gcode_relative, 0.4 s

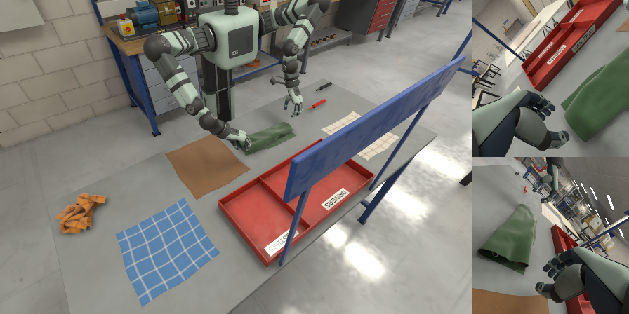R 492 -269 72, 6 15 -99, 52 84 15, 20, tips 13 23 104, 18 56 105, 4 56 105, -10 56 102. L 457 44 100, -15 -9 -98, -99 2 15, 40, tips 13 -13 104, 17 -66 106, 4 -66 105, -10 -66 102. Base. Camera 1077 -709 770, -57 40 -72, 59 81 -1

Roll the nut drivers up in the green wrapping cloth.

T1 G91 G1 X4.3 Y2.3 Z-9.2 A7.2 B-5.6 C7.9 S19.9
T2 G91 G1 X0.6 Y-2.5 Z0.5 A-0.1 B-4.8 C0.2 S39.7
